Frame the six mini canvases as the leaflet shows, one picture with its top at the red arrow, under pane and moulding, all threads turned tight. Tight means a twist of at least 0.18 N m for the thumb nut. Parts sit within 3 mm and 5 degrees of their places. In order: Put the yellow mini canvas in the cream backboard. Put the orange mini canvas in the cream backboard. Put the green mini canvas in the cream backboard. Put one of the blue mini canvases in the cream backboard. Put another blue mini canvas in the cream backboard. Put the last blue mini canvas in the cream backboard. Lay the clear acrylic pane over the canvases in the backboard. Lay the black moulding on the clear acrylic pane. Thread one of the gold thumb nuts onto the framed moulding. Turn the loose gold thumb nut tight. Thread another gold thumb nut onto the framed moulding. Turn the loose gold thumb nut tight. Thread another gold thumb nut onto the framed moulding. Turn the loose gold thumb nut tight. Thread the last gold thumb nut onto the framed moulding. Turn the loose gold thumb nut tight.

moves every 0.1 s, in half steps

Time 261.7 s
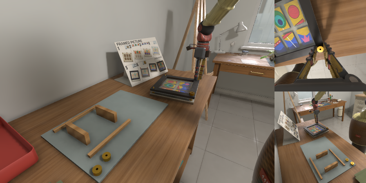C527 R593578458500600500573500569023e614443379

hold
R501498498501506498500
hold
hold
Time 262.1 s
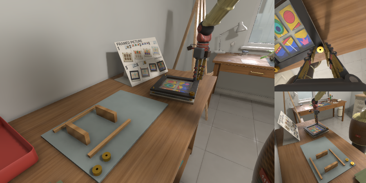C527 R593578458500600500577500564032e614443379

hold
hold
hold
hold
R502496497499450502500
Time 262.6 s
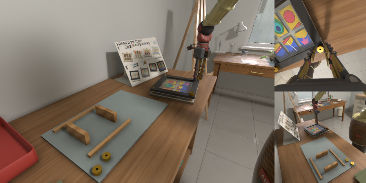C527 R593578458500600500577500564032e614443379

R502496497499402502500
R502496497500376500500
R502496497502376501500
R501496496500376500500
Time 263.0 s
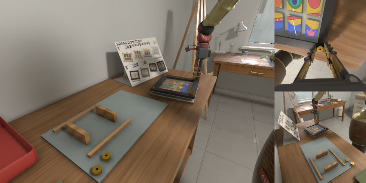C527 R593578458500600500511500599032e614443379

R502496497500376500500
R501498498500374500500
R501498498499374502500
R501496498499376502500
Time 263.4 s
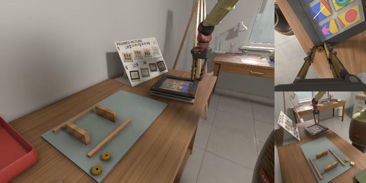C527 R593578457500600500430500572032e614443379

R501496498500376500500
R502496497500376500500
R502496497500374500500
R501496498500374500500
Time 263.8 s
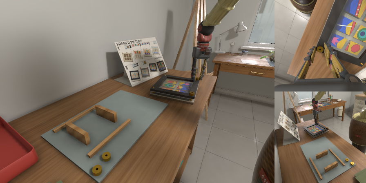C527 R593578457500600500400500492032e614443379

R501496498500376500500
R501496498499376502500
R502496497499376502500
R502496497502376501500
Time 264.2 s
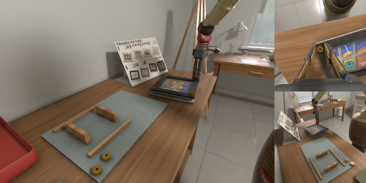C527 R593578458500600500442500419032e614443379

R501496498502374501500
R499496497500374500500
R501496498500376500500
R501496498500376500500
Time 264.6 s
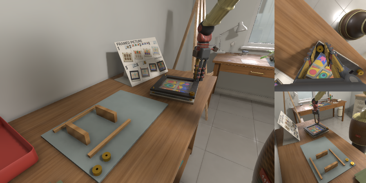C527 R593578457500600500526500403032e614443379

R502496497500376500500
R501496496500374500500
R502496497499382502487
R501496498499424502500
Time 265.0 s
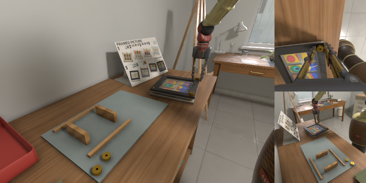C527 R593578457500600500590500457032e614443379

R501498498502470501500
Re500514500
R502496497500500500500
hold
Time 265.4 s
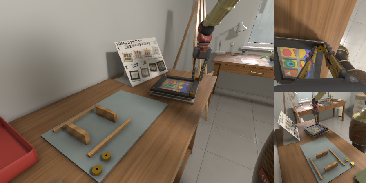C527 R593578458500600500595500470024e614444378

R502496497
hold
R502496497500500500494
hold
hold
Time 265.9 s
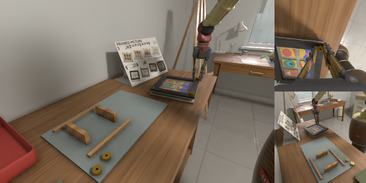C527 R593578458500600500595500470023e614444379

hold
hold
hold
R502496497500548500500
R502496497500598500500
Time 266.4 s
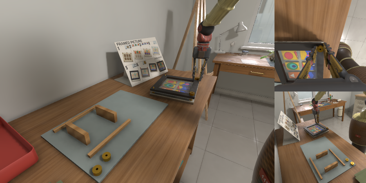C527 R593578458500600500587500451023e614444379

R502496497500622500500
R502496497501624498500
R502496497501624498500
R502496497500624500500
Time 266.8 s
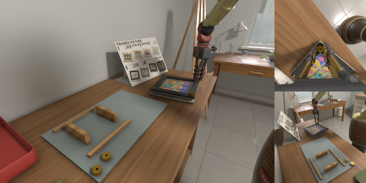C527 R593578458500600500519500402023e614443378

R502494497500624500500
R502494497500624500500
R502494497500624500500
R501494496500622500500
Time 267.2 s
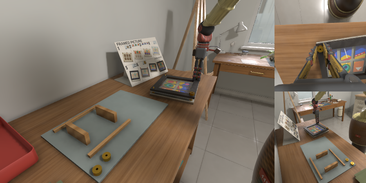C527 R593578458500600500437500422023e614443378

R501494496500622500500
R501494496500624500500
R501494496500624500500
R501494496500624500500
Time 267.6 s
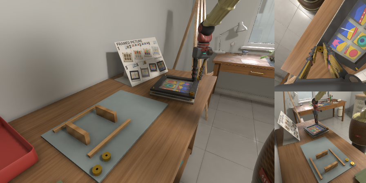C527 R593578458500600500400500498023e614443378

R501494496500622500500
R501494496500622500500
R499494497498624499500
R499494497498624499500
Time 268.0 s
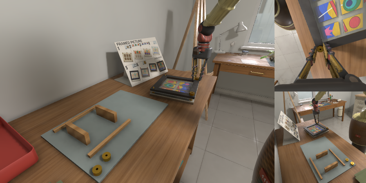C527 R593579458500600500434500575023e614443378

R499494497500624500500
R499494497500624500500
R499494497500624500500
R499494497500624500500
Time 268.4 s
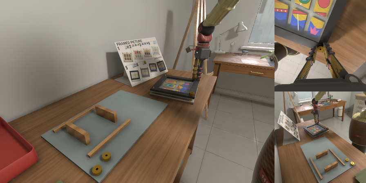C527 R593579457500600500514500599024e614443379

R501494498500624500500
R502494497500616500510
R502494497500576500508
R502494497500534500500
